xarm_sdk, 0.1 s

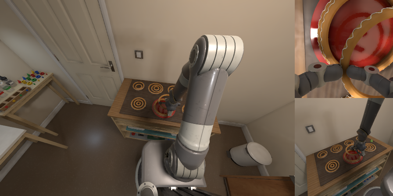R 480 -40 93, 20 -2 -98, 97 -11 20, 5, tips 0 -14 158, 30 95 176, 0 14 161, -30 94 176. Base. Camera 14 157 872, 61 0 -79, 0 -100 0
arm.set_servo_cartesian([479.7, -39.5, 93.0, 168.3, 0.0, 83.3])
arm.set_gripper_position(27)
arm.move_thumb(0.0, -14.1, 157.9)
arm.move_index(30.3, 94.5, 176.3)
arm.move_middle(0.0, 14.1, 160.9)
arm.move_ring(-30.3, 94.0, 175.9)
base.move(0.0, 0.0, 0.0)

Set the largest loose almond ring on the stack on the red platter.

arm.set_servo_cartesian([464.8, -13.4, 88.9, 168.5, 0.0, 83.4])
arm.set_gripper_position(0)
arm.move_thumb(0.0, -3.8, 151.9)
arm.move_index(30.3, 95.1, 175.5)
arm.move_middle(0.0, -3.3, 150.3)
arm.move_ring(-30.3, 94.1, 175.8)
base.move(0.1, 0.0, 0.0)
